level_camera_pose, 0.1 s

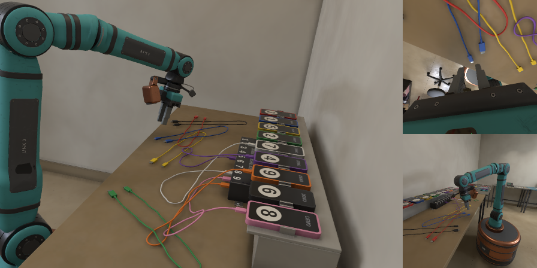R -109 434 1186, -22 97 -14, 54 0 -84, 26. Camera 513, 4 37 93, 100 -10 0
R473609547478597486554500416026

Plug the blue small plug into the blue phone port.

R473611547478596485558500419026
